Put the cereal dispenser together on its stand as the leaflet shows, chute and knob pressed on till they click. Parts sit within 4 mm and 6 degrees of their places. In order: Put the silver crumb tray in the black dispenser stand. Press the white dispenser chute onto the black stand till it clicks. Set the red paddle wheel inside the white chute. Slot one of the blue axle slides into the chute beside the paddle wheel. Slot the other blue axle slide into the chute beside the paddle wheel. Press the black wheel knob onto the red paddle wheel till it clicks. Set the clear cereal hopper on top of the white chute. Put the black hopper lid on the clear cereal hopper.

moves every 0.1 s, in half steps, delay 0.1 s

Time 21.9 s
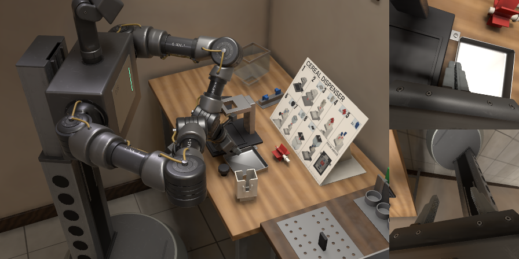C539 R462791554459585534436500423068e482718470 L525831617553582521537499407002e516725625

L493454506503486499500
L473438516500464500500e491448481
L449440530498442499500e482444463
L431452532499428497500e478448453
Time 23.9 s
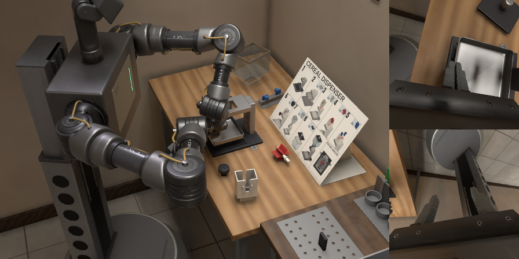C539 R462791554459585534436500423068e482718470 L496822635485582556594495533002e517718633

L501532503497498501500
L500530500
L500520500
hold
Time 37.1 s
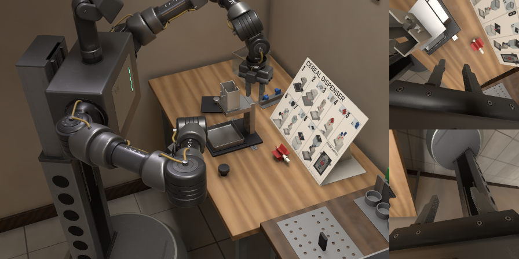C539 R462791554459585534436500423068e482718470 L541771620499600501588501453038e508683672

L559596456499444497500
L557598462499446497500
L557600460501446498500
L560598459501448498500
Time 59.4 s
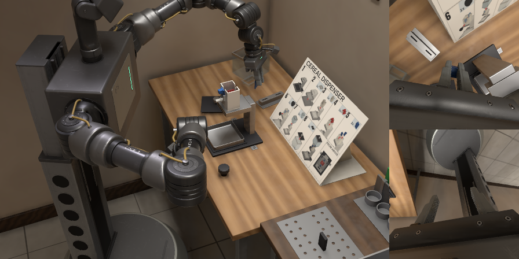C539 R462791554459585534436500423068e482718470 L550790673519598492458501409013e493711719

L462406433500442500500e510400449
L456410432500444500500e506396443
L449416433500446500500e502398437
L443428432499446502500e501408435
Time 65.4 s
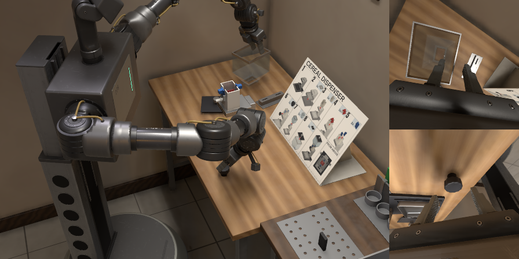C539 R510821590459585534436500423068e500734524 L553785726527594521562500422039e479705729

R490542508
R490534507
R494520504
R497508501
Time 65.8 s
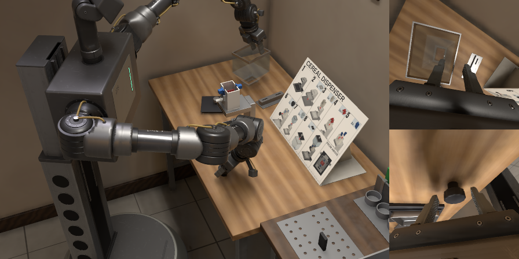C539 R508829592459585534436500423068e499740526 L553785726527594521562500422039e479705729

hold
R500500500502500501460
R500498500502500501460
R500500500500502500460
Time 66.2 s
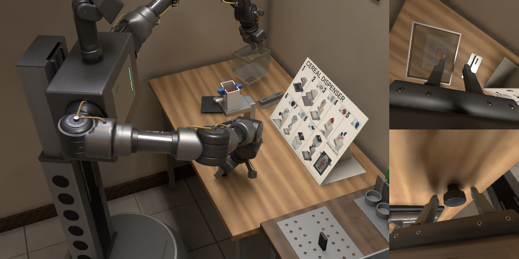C539 R508830592459585534436500423063e499741526 L553785726527594521562500422039e479705729

R500500500501500498460
R498500499500500500460
R498500499500500500490
R500500500500500500490
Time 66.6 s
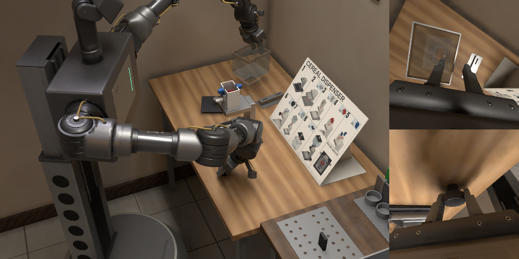C539 R508830592459585534436500423040e499741526 L553785726527594521562500422039e479705729

R500500500500500500490
hold
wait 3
R500482500502500496500
R503466503505502489500
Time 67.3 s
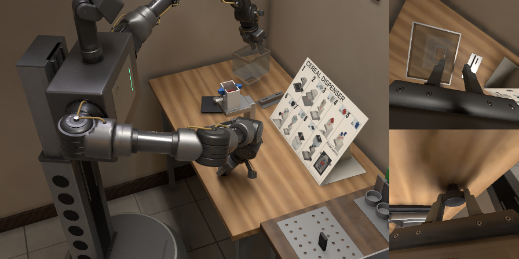C539 R508830592460585534436500423040e499741526 L553785726527594521562500422039e479705729

R511454518514504473500e500474441
R518450539525508459500e495484423
R523442561534510443500e492496422
R522436573540512437500e489512436
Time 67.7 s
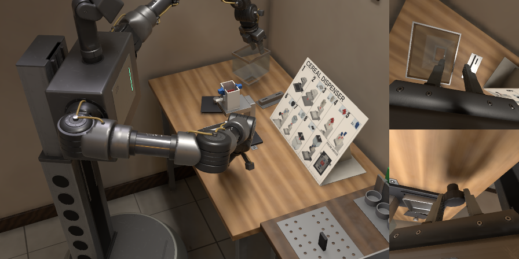C539 R511821597479587546436523427040e499737516 L553785726527594521562500422039e479705729

R510434579540512435500e487524450
R495434579540514435500e486542463
R472436573540514435500e482564481
R453432571538514436500e477588492
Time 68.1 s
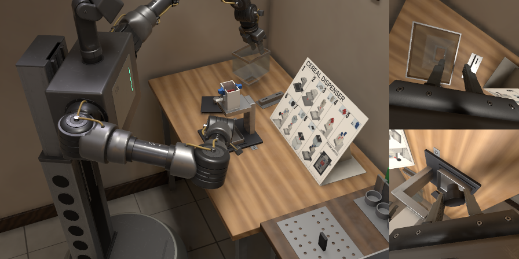C539 R512808613521571567451567445040e497741505 L553785726527594521562500422039e479705729

R444438560532512444500e471604507
R445446554528510453500e462616516
R448452551526508457500
R457454551525508459500
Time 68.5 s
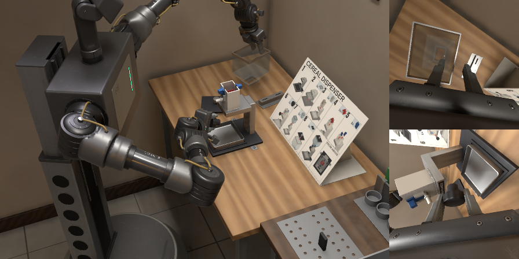C539 R501795625547542577476591465040e492759506 L553785726527594521562500422039e479705729

R465454552523510460500
R478458549521510463500
R493468541519510467500
R500478529513506475500
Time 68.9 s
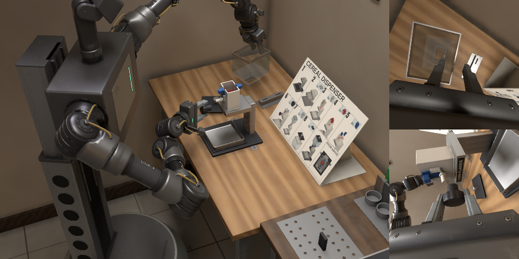C539 R495786634559517579498598480040e479784518 L553785726527594521562500422039e479705729

R502492514506504487500
R500496504
hold
hold
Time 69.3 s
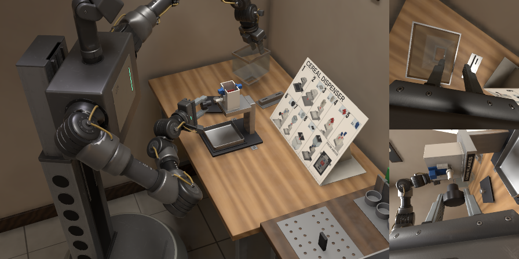C539 R496785637563509577506598484040e474790524 L554785726527594521562500422039e479705729

R514498504501500498500e511488500
R529498509503500497500e519480502
R541498512
R544500513
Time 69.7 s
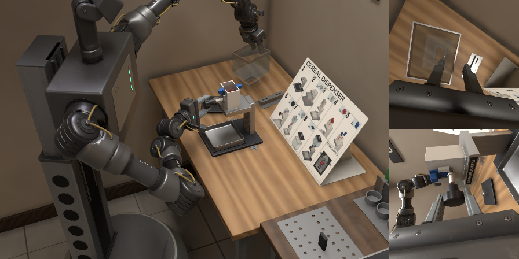C539 R499784638563507578507599485040e476788524 L553785726527594521562500422039e479705729

R544498515
R540500514
R536500512
R545500516
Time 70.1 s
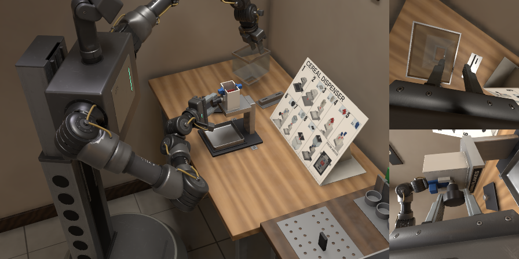C539 R505784640562508578507599485040e479784524 L553785725527594521562500422039e479705729

R547500517
hold
hold
hold
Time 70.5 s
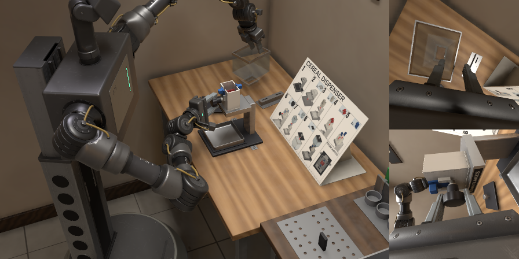C539 R505784640560508579507599485040e480783523 L552784725527594521563500422039e479705729

hold
R531500510
R515500505
R500500500e493508510
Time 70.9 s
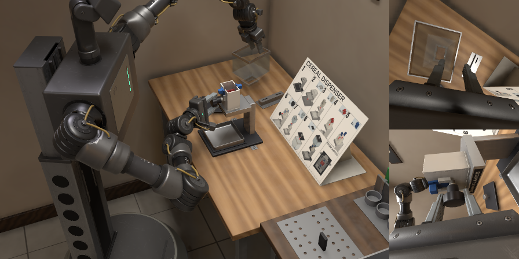C539 R505784640561508579507599485040e480783523 L553784725527594521563500422039e479705729

R489500495
R487500494
hold
hold
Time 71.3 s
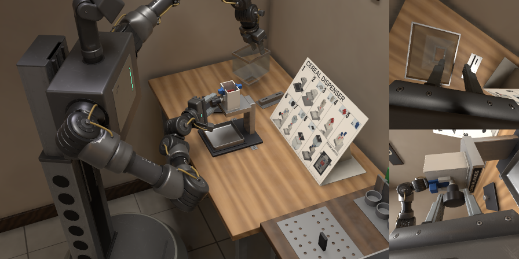C539 R505784640563507578507599485040e479784524 L554785726527594521562500422039e480705729

L498498499
R492500499 L497498501
R492500499500500500528
hold
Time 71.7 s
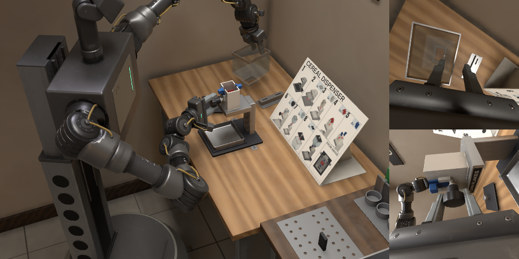C539 R505784640563507577507599485040e479784524 L554785726527594521562500422039e479705729

hold
hold
R499500497 L501498498
L501500498
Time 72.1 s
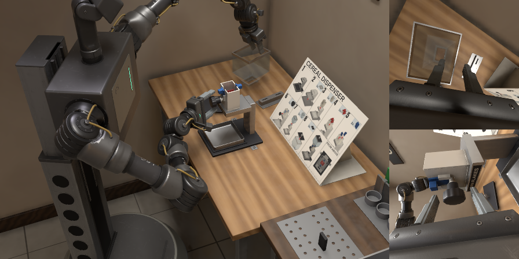C539 R504784640563507578507599485068e479785524 L553785726527594521563500422039e479705729

L501500498
hold
hold
R481498485
R461498469497500501500
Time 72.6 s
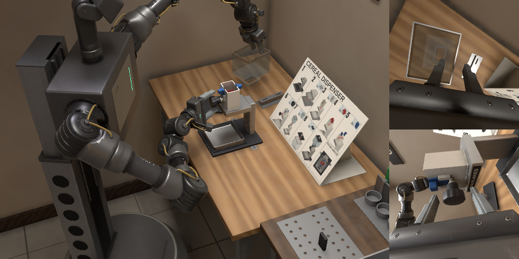C539 R504784640563507578507599485068e479785524 L553785726527594521563500422039e479705729

R455500453490500507500
R467502441483500514500e505490460
R489506427476500520500e535446437
R508508420472500523500e564394417
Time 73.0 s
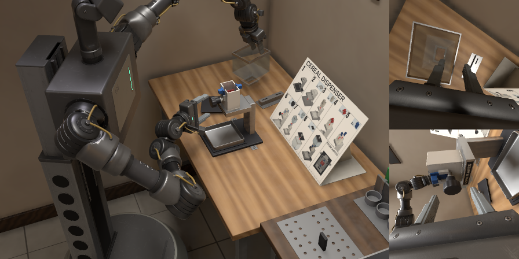C539 R496784631562515577503598479068e477787518 L553785726527594521562500422039e479705729

R520508421473500521500
R521506428476500520500e575328431
R522508433478500519500e564314456
R522512431476502520500e555298485
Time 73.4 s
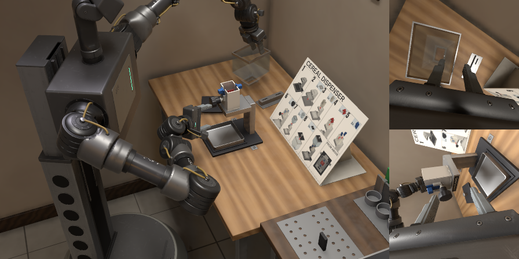C539 R499786617558536573490592462068e490762503 L554785726527594521562500422039e479705729

R524514427473502521500e537298506
R525514421470502524500e517314510
R523516414469500525500e502340501
R519514403466502526500e486360487
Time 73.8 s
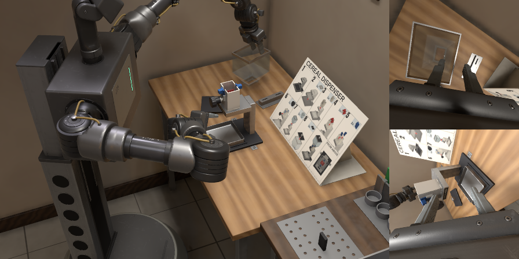C539 R503788603552555565478583448068e497727501 L553785726527594521562500422039e479705729

R516510396466502526500e476388470
R514506392468502527500e470412460
R511502393469500525500e467428457
R509500407473500521500e471444463
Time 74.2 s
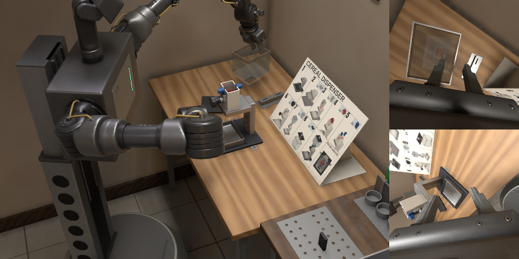C539 R506790583541576551464564432068e493705495 L553785726527594521562500422039e479705729

R506500433480500515500e478462475
R502502461489500510500
R500500485
R502500496
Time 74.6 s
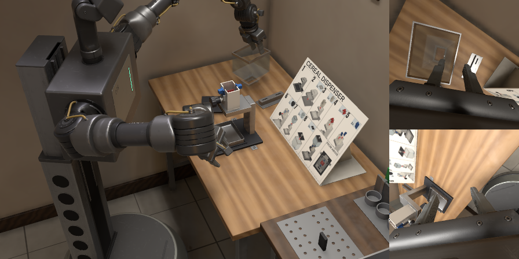C539 R507790569532586539458550424068e488697489 L553785726527594521562500422039e479705729

hold
R500500500
L502506501
L506524501e506520501
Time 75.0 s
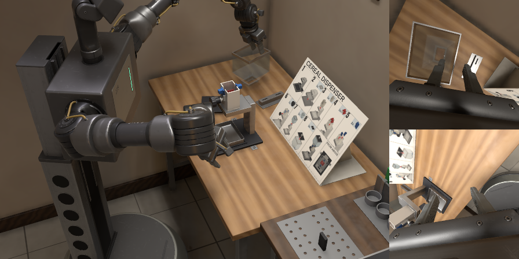C539 R507790568531587539458549424068e488696488 L553785726527594521562500422039e479705729

L512542503502502501500e512530499
L513552506e512530497
L510550507e510530498
L506544505e506534501
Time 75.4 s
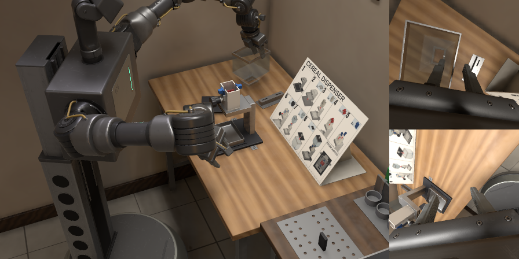C539 R507790568531587539458549424068e488696489 L555792726526594521562501421039e482710728

L505536504e504524500
L503520503
hold
hold
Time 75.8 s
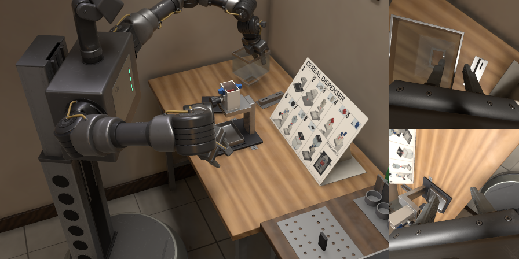C539 R507790569531587539458549424068e488696488 L556800728526594522562501421039e483714728

L498498499501500498494
hold
L500500500500500500494
hold
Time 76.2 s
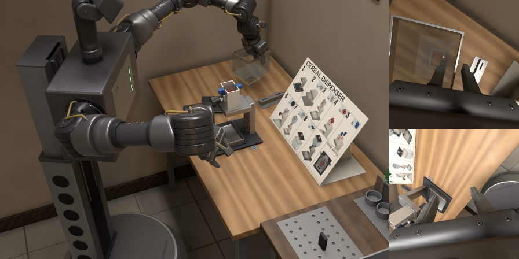C539 R507790568531587539458549424068e488696488 L556799727527594522562500421033e483714728

L500500500500500500494
hold
L500500500500500500494
hold
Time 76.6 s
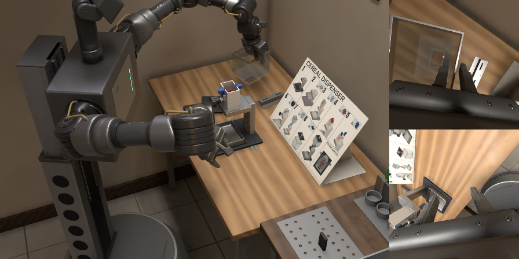C539 R507790568531587539458549424068e488696488 L556800728527594522562500421023e483714728

L500500500500500500494
hold
L498498499500500500497
hold
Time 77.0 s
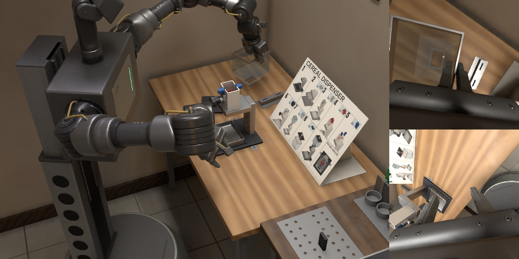C539 R507790568531587539458549424068e488696488 L556800728527594522562500421011e483714728

L500500500500500500497
L500500500
hold
hold
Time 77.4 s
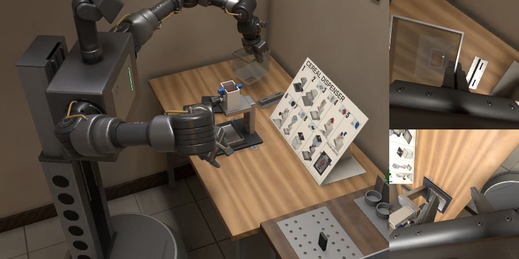C539 R507790568531587539458549424068e488696488 L556799727527594522562500421003e483714728

L499476497500506500500
L499452488500516500504
L495430463500534500500
L487426431500550500500
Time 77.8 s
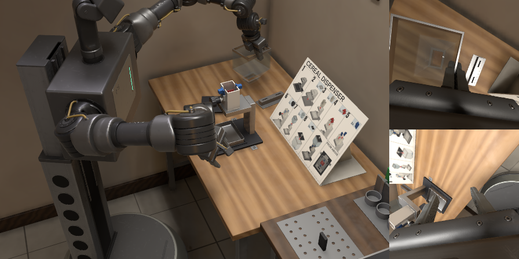C539 R507790569531587539458549424068e488696488 L556794726529594519556500417003e481713729

L481428406500558500500
L479434396500556500500
L476434393500556500500
L475432394500554500500e500464491
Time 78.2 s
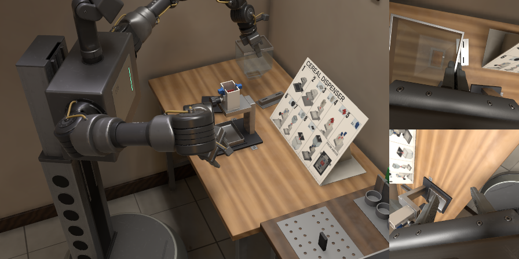C539 R507790568531587539458549424068e488696488 L553780708534594507521500402003e477708731

L471428399500552500500
L467422404502552501500e499452487
L464418409502552501500e496446485
L460414414500552500500e492442483
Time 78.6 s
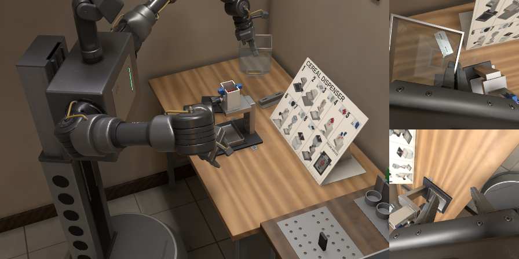C539 R507790568531587539458549424068e488696488 L547766688534594495484500401003e476701730

L456412419500550500500e489438482
L449412422500548500500e486440483
L442414424500548500500e482438481
L438418424500548500500e479436479
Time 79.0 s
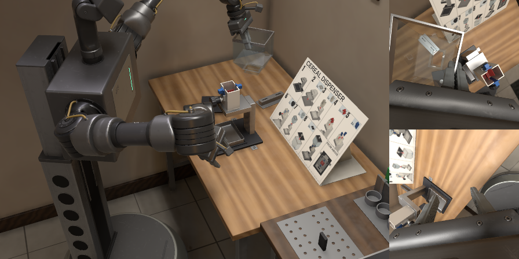C539 R507790568531587539458549424068e488696488 L538749672531594483452500412003e474689727

L434424422500546500500e481442478
L429432420502546501500e486450478
L424442415502548501500e490458478
L420454414500548500500e493462477
